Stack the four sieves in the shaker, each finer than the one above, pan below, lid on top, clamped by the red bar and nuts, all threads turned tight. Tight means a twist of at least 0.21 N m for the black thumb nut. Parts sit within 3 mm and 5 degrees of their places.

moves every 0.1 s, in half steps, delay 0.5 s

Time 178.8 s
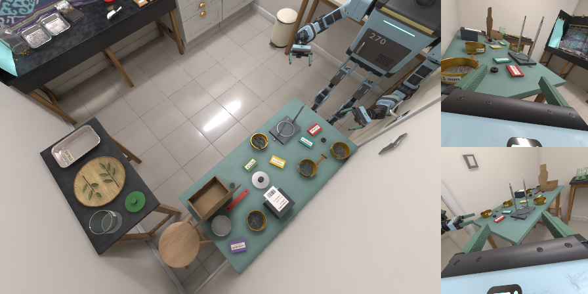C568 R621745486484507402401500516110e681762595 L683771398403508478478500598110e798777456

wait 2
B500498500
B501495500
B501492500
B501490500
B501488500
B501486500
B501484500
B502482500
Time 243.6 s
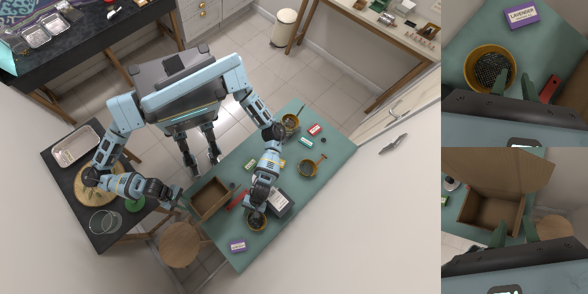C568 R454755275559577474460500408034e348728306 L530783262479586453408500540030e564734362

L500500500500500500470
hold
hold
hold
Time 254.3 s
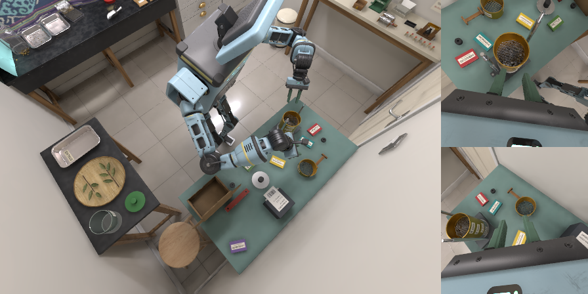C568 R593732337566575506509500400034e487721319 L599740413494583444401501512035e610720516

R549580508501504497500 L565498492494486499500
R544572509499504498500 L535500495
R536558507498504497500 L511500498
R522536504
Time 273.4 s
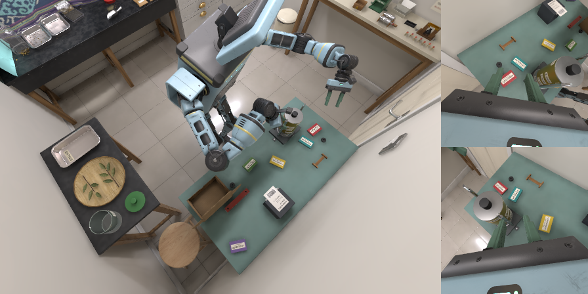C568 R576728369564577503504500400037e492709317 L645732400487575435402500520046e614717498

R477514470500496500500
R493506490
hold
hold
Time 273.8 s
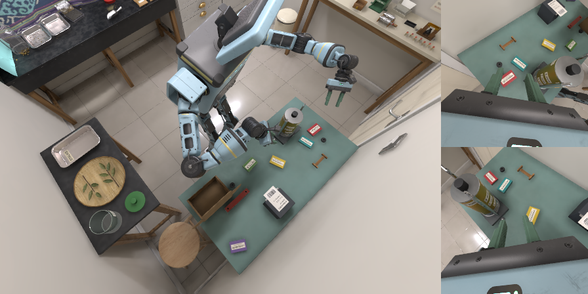C568 R563736352564577508512500401034e466711311 L645732400487575435402500519046e614717498

hold
B500498498
B499494495
B498490492
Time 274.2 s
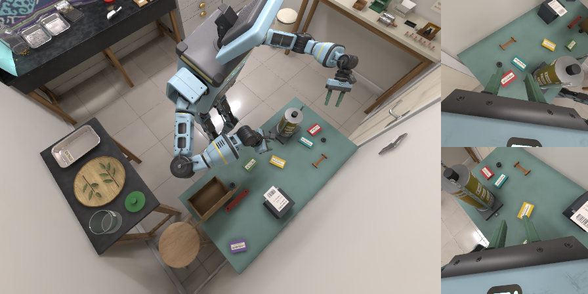C568 R559738346564577509515500401034e455710311 L646732400487575435402500519046e614717498

B496487489
B495483486
B495479483
B495476481
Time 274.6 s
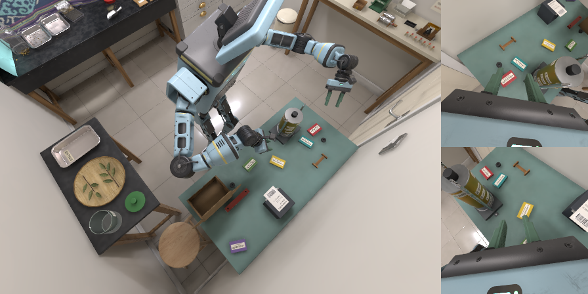C568 R559738346563577509514500401034e455710310 L645732399487575435402500520046e614717497

B494474478
B493471476
B492469474
B491467472
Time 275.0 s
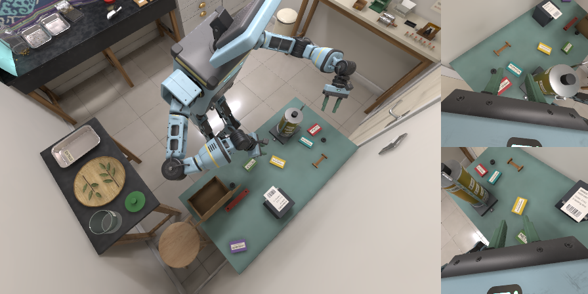C568 R550738339564577506510500401034e446710308 L638732390484575435403500523046e611717490

B490465471
B490463470
B491462469
B491462468
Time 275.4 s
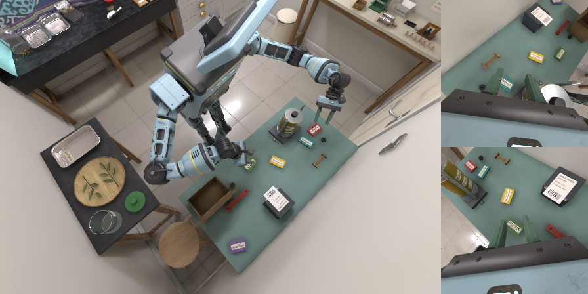C568 R532738327564577502503500400034e427710304 L624732371480575437405500530046e604717474

B490462468
B490463469
B490463470
B491464470
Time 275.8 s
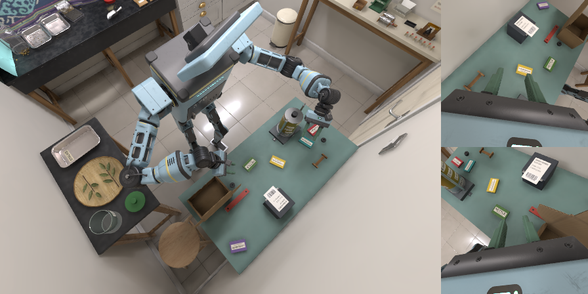C568 R508738314564577496494500400034e402710300 L603732350474575439408500538046e594717454

B491466471
B492468473
B492469475
B493472477
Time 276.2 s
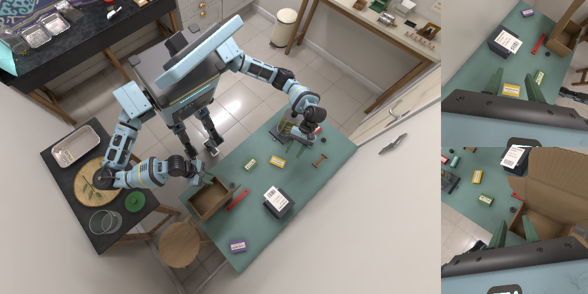C568 R481738302563577490485500401034e375710299 L580732329468575441412500547046e580717433

B494475479
B495478481
B495481484
B496485488
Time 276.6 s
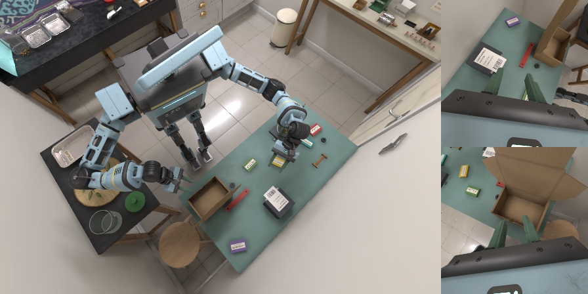C568 R457738294562577485476500403034e349710300 L557732312464575444416500555046e566717416

B497489491
B498492493
hold
hold
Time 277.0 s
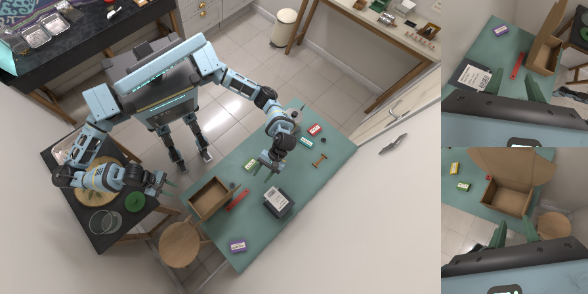C568 R438738289561577481470500405034e331710302 L539732301460575447420500560046e554716404

hold
L518530498498506501500
L530560494498514501500
L535584491497518502500
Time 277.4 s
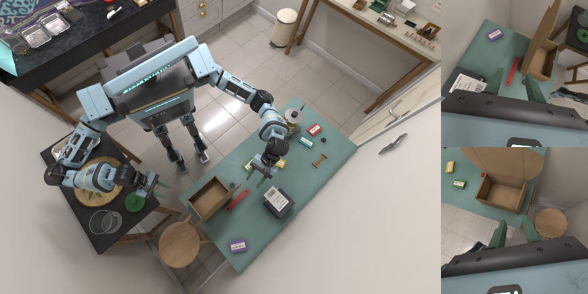C568 R431738288561577479468500405034e322710303 L532732297459575448421500562046e549716398

L532594490497518502500
L515604490497514502500
L492604488498512501500
L466600489500508500500
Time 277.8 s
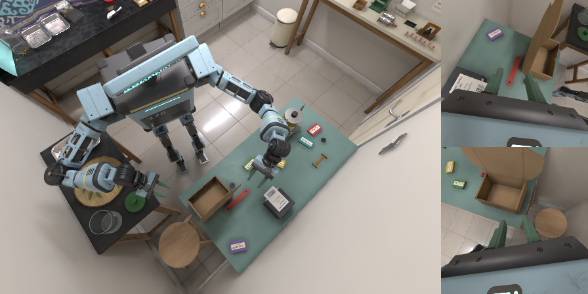C568 R431738288561577479468500405034e322710303 L535737297457574449423500564046e548717398

L449590489500504500500
L451574492
L462552494
L476528497
